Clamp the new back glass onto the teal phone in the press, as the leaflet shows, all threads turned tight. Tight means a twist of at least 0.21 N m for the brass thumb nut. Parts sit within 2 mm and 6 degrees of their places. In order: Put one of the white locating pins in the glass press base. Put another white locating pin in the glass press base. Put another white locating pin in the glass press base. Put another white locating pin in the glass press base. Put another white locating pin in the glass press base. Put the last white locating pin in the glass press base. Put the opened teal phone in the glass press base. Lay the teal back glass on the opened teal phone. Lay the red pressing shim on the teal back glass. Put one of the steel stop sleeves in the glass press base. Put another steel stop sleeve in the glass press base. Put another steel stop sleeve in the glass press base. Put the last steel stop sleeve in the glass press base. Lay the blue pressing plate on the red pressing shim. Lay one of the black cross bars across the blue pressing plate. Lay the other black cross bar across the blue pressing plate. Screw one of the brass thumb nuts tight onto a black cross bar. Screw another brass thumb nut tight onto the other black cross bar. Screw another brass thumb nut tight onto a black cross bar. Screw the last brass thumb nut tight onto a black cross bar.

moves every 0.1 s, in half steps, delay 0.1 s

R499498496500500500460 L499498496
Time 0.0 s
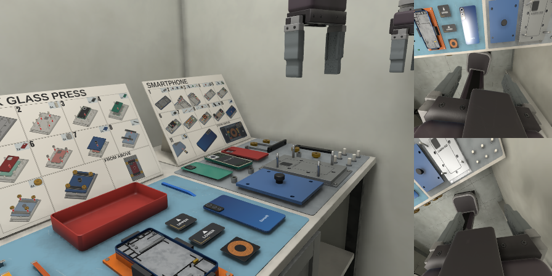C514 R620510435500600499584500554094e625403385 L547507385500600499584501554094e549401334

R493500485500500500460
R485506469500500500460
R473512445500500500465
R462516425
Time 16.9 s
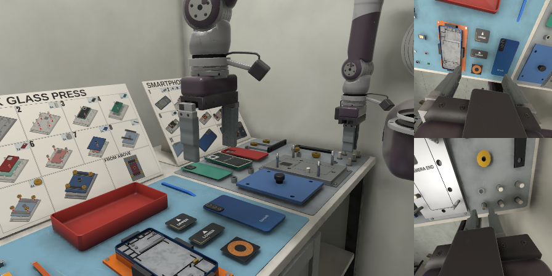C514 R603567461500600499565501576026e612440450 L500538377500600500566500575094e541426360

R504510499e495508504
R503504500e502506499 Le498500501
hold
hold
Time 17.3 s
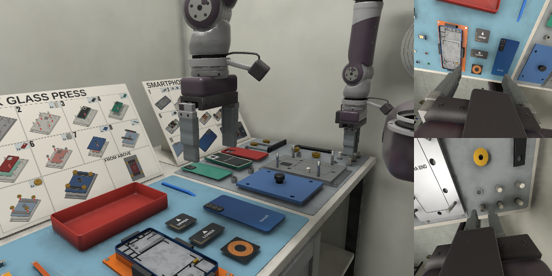C514 R604569461500600500566500575026e612443451 L500538377500600500566500575094e541426360

hold
hold
hold
R502506496
R501516494
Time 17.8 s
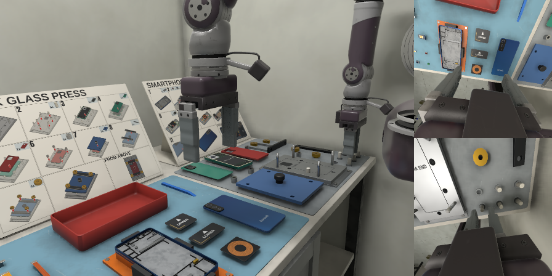C514 R604569461500600500566500575026e613443451 L500538377500600500566500575094e541426360

R502522496e494522502 Le498500501
R502524499e497524500 Le497500503
R502518499e497518503
R502512499e499514498 Le498500501
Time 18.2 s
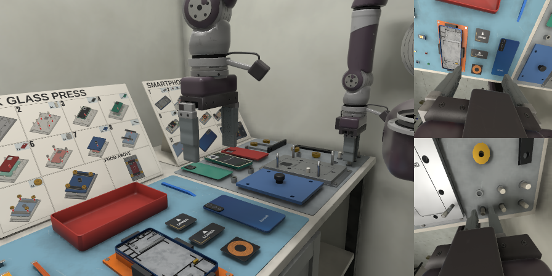C514 R604575461500600500566500575026e611447452 L500538377500600500566500575094e541426361

R502506499
hold
R502498499
hold
R502498499500498500481
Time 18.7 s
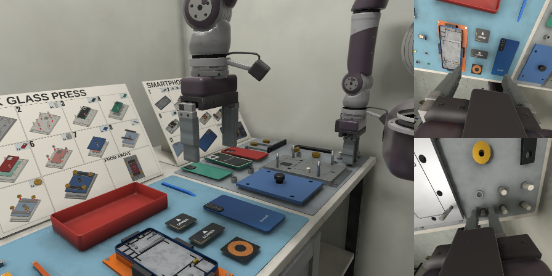C514 R604576461500600500566500575026e611449452 L500538377500600500566500575094e541426361

hold
hold
hold
R502496499
R502484499500500500497
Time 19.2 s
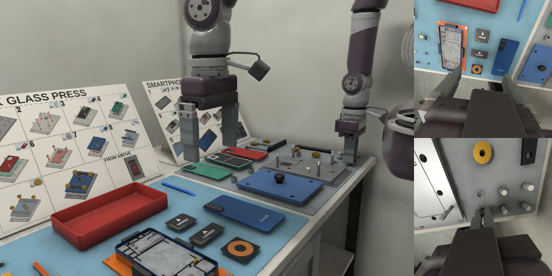C514 R604576461500600500565500576009e611449452 L500538377500600500566500575094e541426361

R499466498
R483444495e517456460
R463432489e517454448
R435434483e499462449
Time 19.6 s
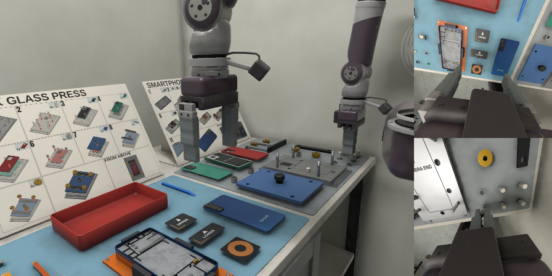C514 R601567460500600500565500576009e614443448 L500538377500600500566500575094e541426361

R411446480e481476461
R397464478498500501500e464492472
R391482478e452508482
R390500476e441522488
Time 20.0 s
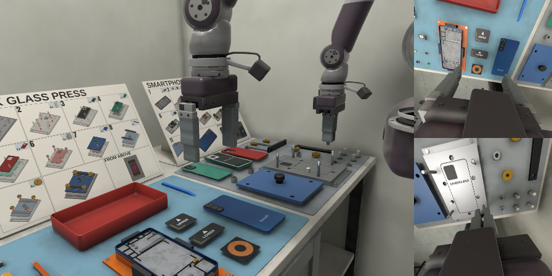C514 R582557456501600501565499576009e611438438 L500538376500600500566500575094e540426361

R394514475e435532493
R410526478e438538497
R428536481e443542500
R453538490
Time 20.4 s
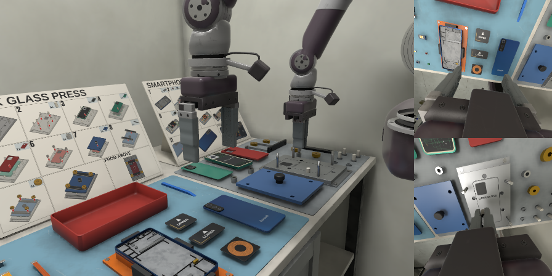C514 R561561452501600501566499575009e597444437 L500538376500600500566500575094e541426361

R474536493
R489528496
R496518498
R500508500
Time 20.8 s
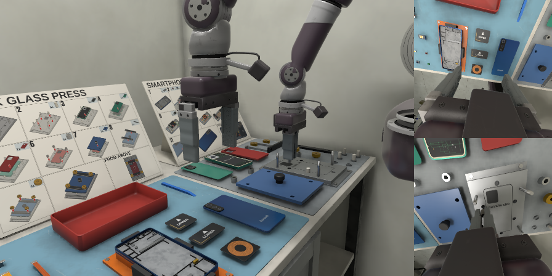C514 R556568450501600500565499576009e590451437 L500538376500600500566500575094e541426360

hold
R503500500
hold
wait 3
R503508500
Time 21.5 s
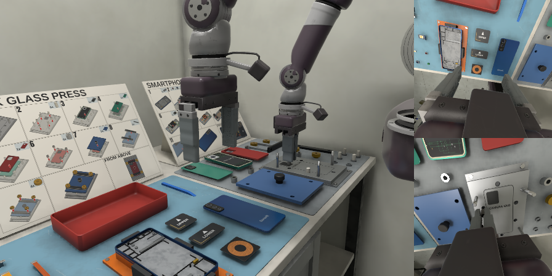C514 R556569450500600500565500576009e589452437 L500538376500600500566500575094e541426361

R504516502
R504514502
R504508499
R503506497
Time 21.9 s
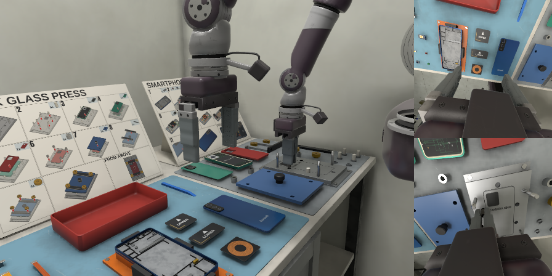C514 R556572451500600500566500576009e588454438 L500538376500600500566500575094e541426361

R502506499
R503508500
R503510500
R503510500
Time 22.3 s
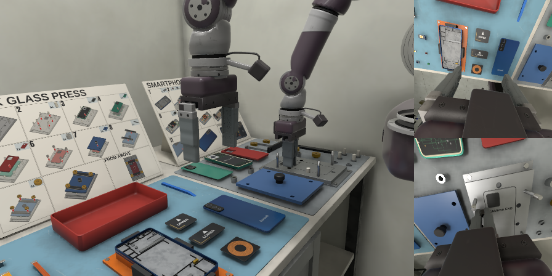C514 R556574451500600500565500576009e588455438 L500538376500600500566500575094e541426361

hold
R502500499
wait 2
R503500500
R503500500500500500517
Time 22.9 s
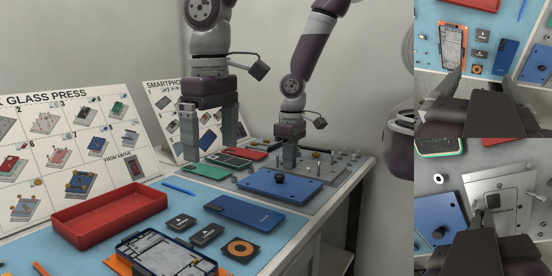C514 R556575450500600500565500576009e587456438 L500538376500600500566500575094e541426361

hold
hold
hold
R503496500
R504480502
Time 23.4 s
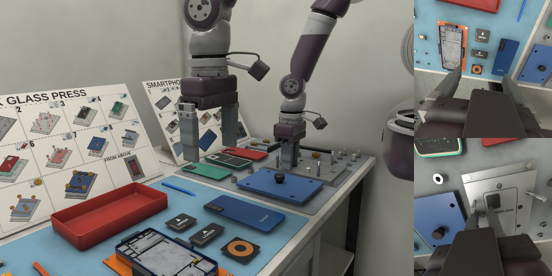C514 R556575451500600500565500576026e587456438 L500538376500600500566500575094e541426361

R512462506
R538456518
R566460534
R585470544
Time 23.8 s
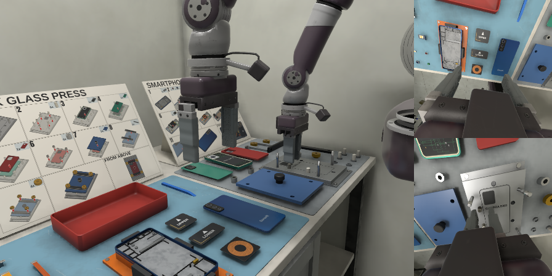C514 R559569452500600500565500576026e592450439 L500538376500600500566500575094e541426361

R593482551
R596490551
R596496551
R595500549
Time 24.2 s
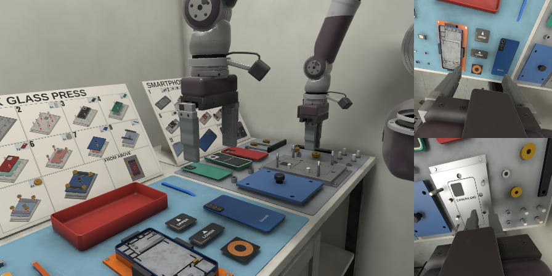C514 R578564463499600500565501576026e604444444 L500538377500600500566500575094e541426361

R590506548
R578510539
R563512533
R549514525
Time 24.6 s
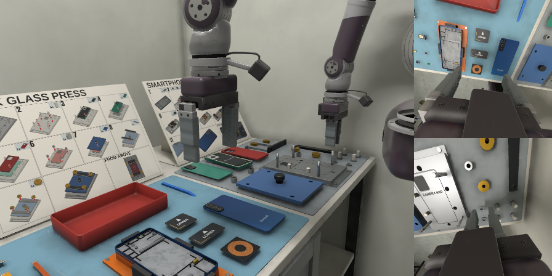C514 R596565472499600499566501576026e613443452 L500538377500600500566500575094e541426361

R534514516
R520512509
R511510504
R506506501
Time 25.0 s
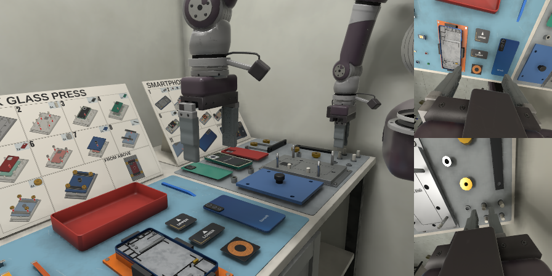C514 R603568476500600499565501576026e617445456 L500538377500600500566500575094e541426361

R503502500
hold
hold
hold
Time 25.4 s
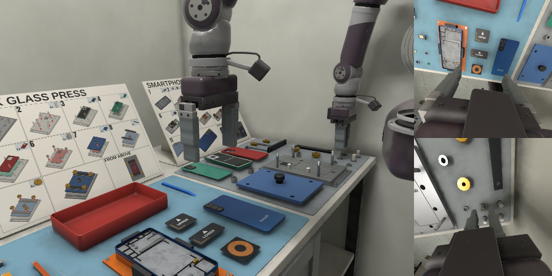C514 R604569477500600500566500576026e617446456 L500538377500600500566500575094e541426361

hold
hold
R500508500
R499516498
R499522498500502500500
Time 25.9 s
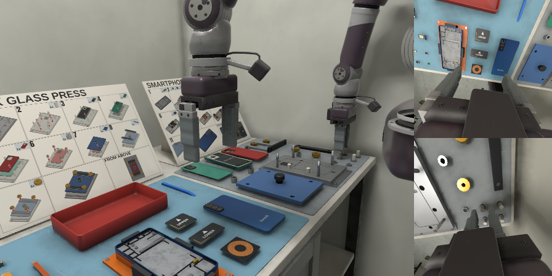C514 R603571477500600500565500576026e616447457 L500538376500600500566500575094e541426361

R500524497
R500520497
R502512499
hold
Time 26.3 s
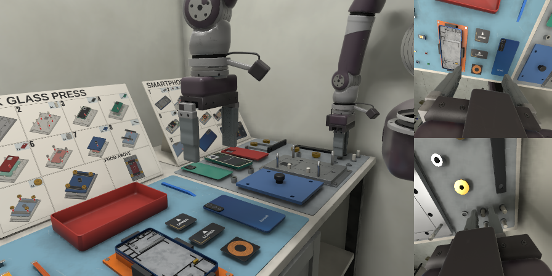C514 R603575477500600499566500575026e614451459 L500538377500600500566500575094e541426361

R502500499
hold
hold
R502498499502500499481
hold
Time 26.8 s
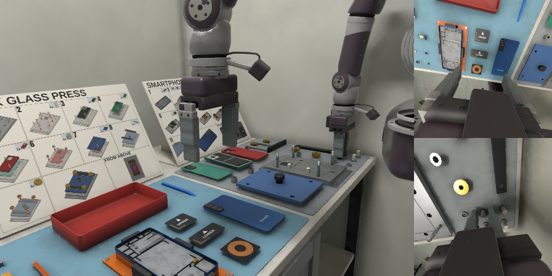C514 R603576476500600500566500575026e614451460 L500538377500600500566500575094e541426361

hold
hold
hold
R502486499500500503497
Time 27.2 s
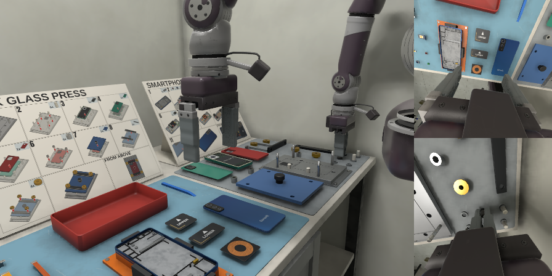C514 R603576476501600500566499575009e614451459 L500538377500600500566500575094e541426361

R500468497
R495450484500500500500
R485438469
R471440449
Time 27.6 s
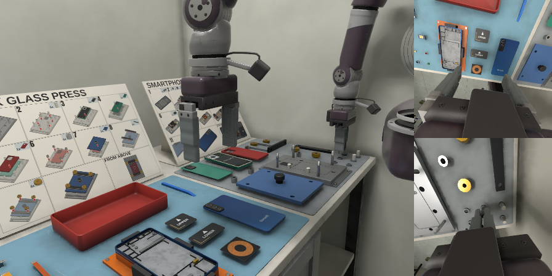C514 R602570475500600500566500575009e616446456 L500538377500600500566500575094e541426361

R461450426
R452466413
R448480408
R451498408
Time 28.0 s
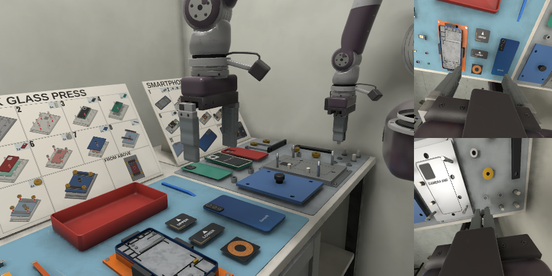C514 R594559462500600501566499575009e614437442 L500538376500600500566500575094e541426361

R455512413
R462526428
R473536447
R486538470
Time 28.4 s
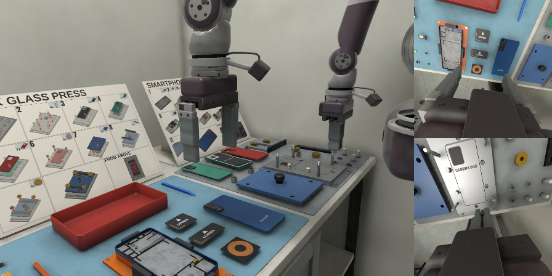C514 R585561444501600502566498575009e607438433 L500538376500600500566500575094e541426361

R496534488497500503500
R500524497
R504516499
hold
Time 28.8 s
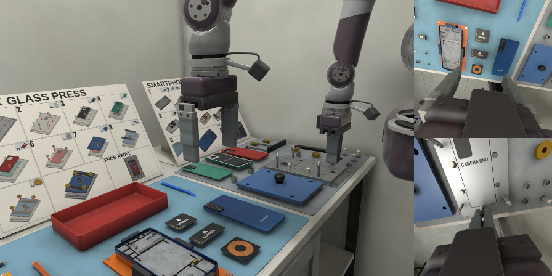C514 R582568441500600501566499575009e601444433 L500538377500600500566500575094e541426361

R502502499
hold
hold
hold
hold
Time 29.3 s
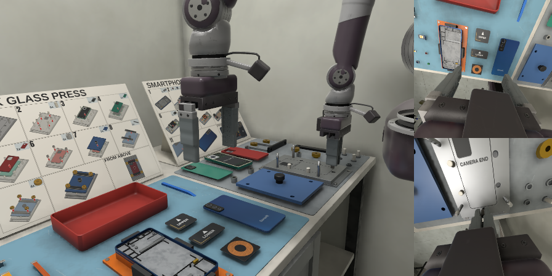C514 R583570441500600500566500575009e600445434 L500538376500600500566500575094e541426361

hold
R507506499
R510514500
R507512499
R504506499
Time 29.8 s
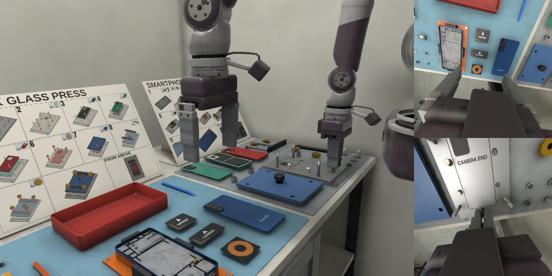C514 R584572441500600500566500575009e600446434 L500538376500600500566500575094e541426361

R502504499
R502506499
R503508500
R503512500
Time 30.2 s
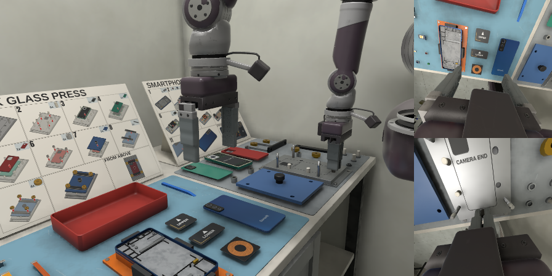C514 R583573441500600500566500575009e599447434 L500538376500600500566500575094e541426361

R502510499
R502506499
hold
hold
